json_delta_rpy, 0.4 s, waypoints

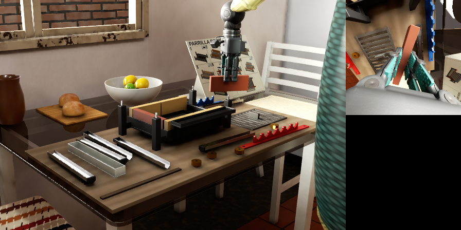R 779 -567 183, 1 -1 -100, 80 -61 1, 18. Base. Camera -75 756 515, 62 -73 -30, -76 -65 2

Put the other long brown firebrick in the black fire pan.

{"arm": {"position": {"x": -0.6, "y": 76.1, "z": 49.4}, "rotation": {"roll": 0.3, "pitch": 0.7, "yaw": -26.8}, "grip": 0.00}}
